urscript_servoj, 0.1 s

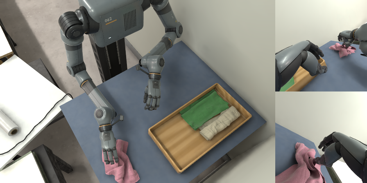R joints -7 12 -6 96 -47 -30 64, 593 -343 882, 54 -20 -82, 76 -30 58, 32, tips 17 22 124, 26 71 125, 6 71 125, -15 71 121. L joints 12 29 -55 123 -3 -50 59, 465 -70 955, 17 -45 -88, -89 32 -33, 35, tips 17 -21 123, 26 -73 125, 6 -73 125, -15 -73 121. Torso joints 715. Base. Camera 863 -362 1938, -43 26 -87, 54 84 -1
servoj([-0.1292, 0.2128, -0.1114, 1.6682, -0.8212, -0.5171, 1.1189]) # right
rq_move(170) # right
set_thumb([0.017, 0.022, 0.124]) # right
set_index([0.026, 0.071, 0.125]) # right
set_middle([0.006, 0.071, 0.125]) # right
set_ring([-0.015, 0.071, 0.121]) # right
servoj([0.2148, 0.5107, -0.9558, 2.1390, -0.0556, -0.8759, 1.0215]) # left
rq_move(162) # left
set_thumb([0.017, -0.021, 0.123]) # left
set_index([0.026, -0.073, 0.125]) # left
set_middle([0.006, -0.073, 0.125]) # left
set_ring([-0.015, -0.073, 0.121]) # left
set_torso([0.715])
set_base([0.000, 0.000, 0.0000])

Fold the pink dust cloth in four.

servoj([-0.1112, 0.1971, -0.0968, 1.6219, -0.8532, -0.4883, 1.1420]) # right
set_thumb([0.016, 0.022, 0.123]) # right
set_ring([-0.015, 0.072, 0.121]) # right
set_middle([0.006, -0.073, 0.124]) # left
set_base([0.000, 0.000, -0.0002])
